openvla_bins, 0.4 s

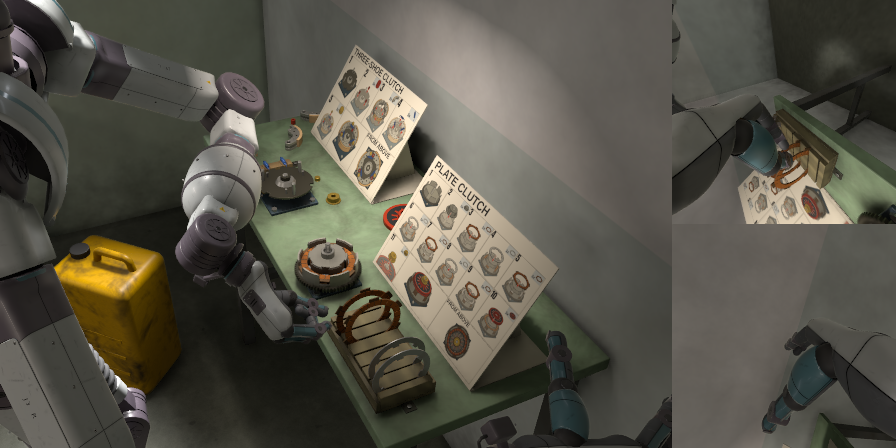R 313 169 763, 44 -62 65, 88 44 -18, 119, tips 21 -14 152, 30 130 154, 6 130 155. L -27 172 1242, 79 15 59, -27 -79 55, 0, tips 21 -44 153, 24 -72 154, 9 -54 93. Camera 1827, 0 -80 -61

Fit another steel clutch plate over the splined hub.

128 128 128 128 128 128 255 128 128 128 128 128 128 128 128 128 147 150 91 75 125 103 0 128 128 128 128 128 128 128 128 128
